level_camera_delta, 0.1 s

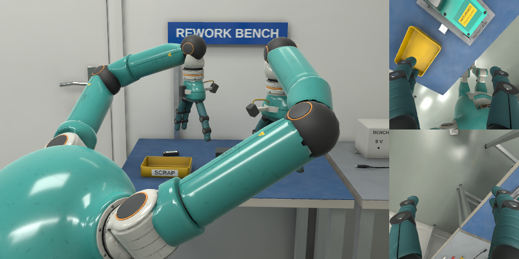R 188 335 1076, 0 100 0, -51 0 86, 126, tips 0 -75 146, 12 74 147, -12 74 147. L -2 347 1370, 0 100 0, 51 0 -86, 126, tips 0 75 145, 12 -74 147, -12 -74 147. Base. Camera 1309, 0 24 97, 100 0 0

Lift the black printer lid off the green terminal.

R501501500500500500500 L501500500500500500500 B553478558
